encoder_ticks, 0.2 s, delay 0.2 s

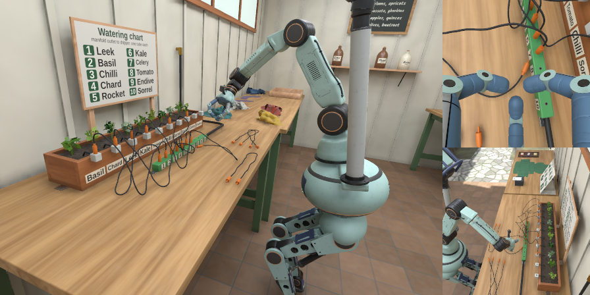R joints 17 17 104 53 62 -15, 485 22 143, 21 63 -75, 85 -49 -18, 19, tips 0 -18 133, 16 9 132, -15 8 133. Torso joints 186. Base. Camera 59 1074 418, 32 -88 -35, -93 -36 6
2244,2238,3228,2652,2750,1877,19,0,-18,133,16,9,132,-15,8,133,186,0,0,2048

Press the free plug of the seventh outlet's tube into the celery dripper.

2137,2193,3209,2336,2663,1864,19,0,-18,133,16,9,132,-15,8,133,186,0,0,2048
